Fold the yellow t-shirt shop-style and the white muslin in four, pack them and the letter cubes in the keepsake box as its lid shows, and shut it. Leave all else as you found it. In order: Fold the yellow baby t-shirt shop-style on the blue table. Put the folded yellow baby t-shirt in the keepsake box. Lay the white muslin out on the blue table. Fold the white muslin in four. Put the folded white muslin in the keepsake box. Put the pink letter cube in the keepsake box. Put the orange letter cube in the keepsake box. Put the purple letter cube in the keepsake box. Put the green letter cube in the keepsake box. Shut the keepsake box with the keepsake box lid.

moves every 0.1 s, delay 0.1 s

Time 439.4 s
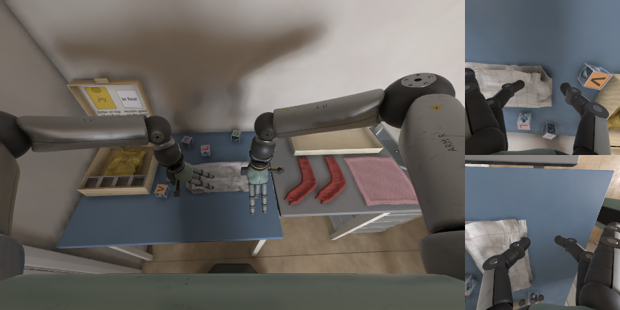C553 R523658329494599489513489401040t500470646i523599632m500528647r477603629e588548317 L457657335501600507400501496061t500540645i523398629m500462647r477397629e395557303 E500552

L497505514497499501500t500505500m500495500
L497507514497500500500t500502500m500499500
L497509515497500500500t500504500m500496500
L498509514498500500500t500507500m500493500
L499505508499500500500t500509500m500491500
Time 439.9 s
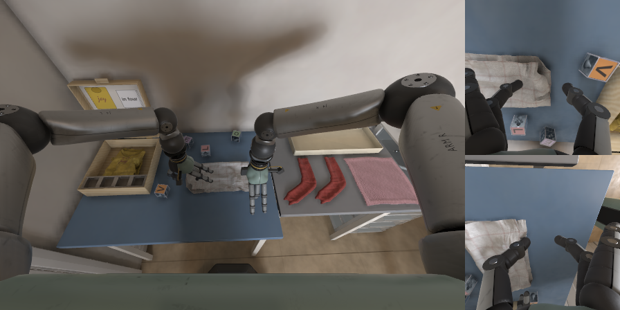C553 R523658329494599489513489401040t500470646i523599632m500528647r477603629e588548317 L456661343500600500400500495070t500545645i523398629m500457647r477397629e400559306 E500552

Lt500507500
hold
hold
hold
hold
Lt500502500i500501501m500499500r500501501
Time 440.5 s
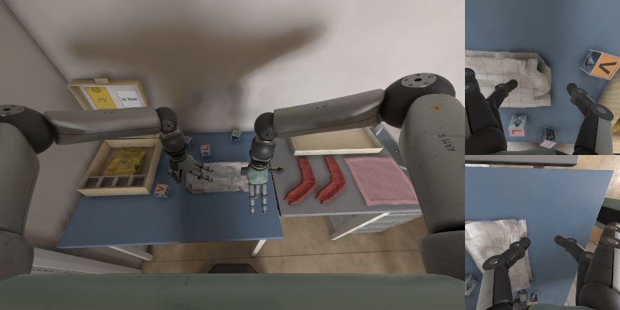C553 R523658329494599489513489401040t500470646i523599632m500528647r477603629e588548317 L456661344500600500400500495084t500551645i523398629m500450647r477397629e401559306 E500552

Lt500508502i500508506m500493501r500508506
Lt500516502i500518513m500486502r500514511
Lt500519501i500524515m500484501r500521514
Lt500517499i500521512m500484499r500520512
Lm500489498r500514507
Lt500506498r500509503
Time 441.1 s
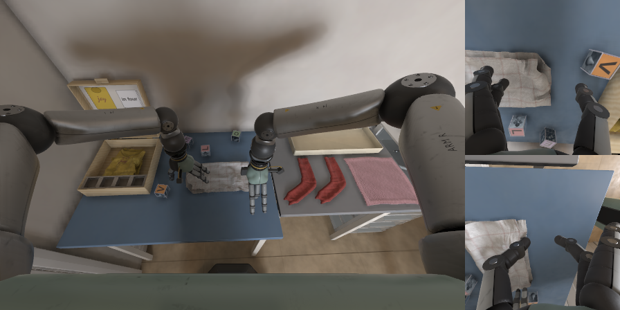C553 R523658329494599489513489401040t500470646i523599632m500528647r477603629e588548317 L456661344500600500400500495126t500573646i523423646m500429647r477421645e400559306 E500552

Lt500503499
hold
L503499499500499500500t500499500i500501500m500501500r500501500
L507499500500498500500t500495502i500503501m500503501r500503501
L509500501500497500500t500499500i500502500m500501500r500502500
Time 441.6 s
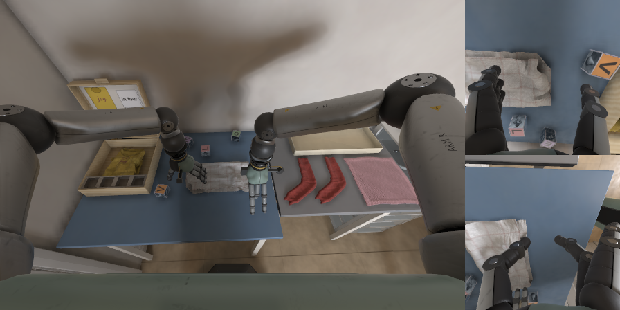C553 R523658329494599489513489401040t500470646i523599632m500528647r477603629e588548317 L457661344500600500400500494126t500575645i523426647m500427647r477426646e402559307 E500552

L510500501500496500500t500498500i500502500m500501500r500502500
L510499500500496500500t500498500i500501500m500501500r500501500
L509499500500496500500t500501499i500500499r500501500
L508499501500496500500t500498499i500503499m500504500r500504500
L508500501500496500500t500497499i500504499r500505500
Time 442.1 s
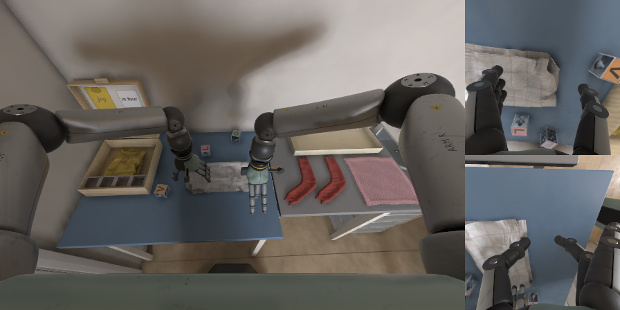C553 R523658329494599489513489401040t500470646i523599632m500528647r477603629e588548317 L462662345500600500401500486124t500572645i523430647m500430647r477430647e405560309 E500552

L508500500500496500500t500496500i500504500m500504500r500504500
L508500500500496500500t500496500i500505500m500503500r500504500
L508500501501496500500t500497500i500505500m500504500r500504500
L508500500501496500500t500497500i500505500r500504500
L507500500500497500500t500497500i500505500m500503500r500504500
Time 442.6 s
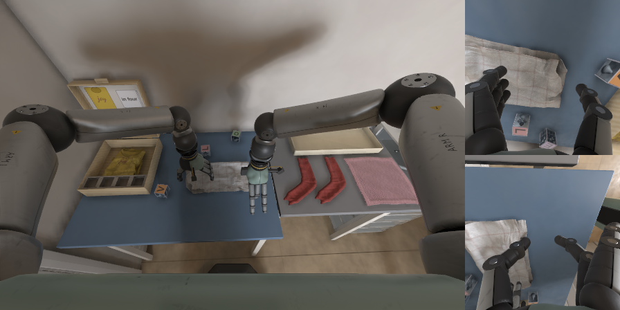C553 R523658329494599489513489401040t500470646i523599632m500528647r477603629e588548317 L466662346500600500402500479113t500567645i523437647m500436647r477437647e408562310 E500552

L507500500500497500500t500497500i500504500m500503500r500504500
L507500500500496500500t500497500i500505500r500504500
L506500500500496500500t500497500m500503500r500504500
L505500500500496500500t500497500i500505500m500503500r500504500
L505501500500496500500t500497500i500503500r500504500
